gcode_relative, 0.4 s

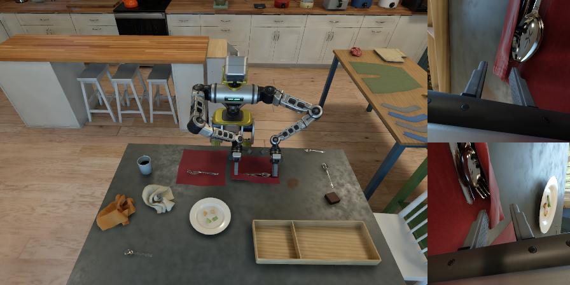R 446 32 34, 77 1 -64, 64 1 77, 35. L 442 267 34, 76 1 -65, -65 -1 -76, 36. Base. Camera 1450 -19 1210, -73 -6 -68, -7 100 -1

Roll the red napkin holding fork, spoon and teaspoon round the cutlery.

T1 G91 G1 X-2.3 Y0.1 Z5.2
T2 G91 G1 X-2.1 Y0.2 Z5.6 A0.0 B0.0 C0.0 S35.3
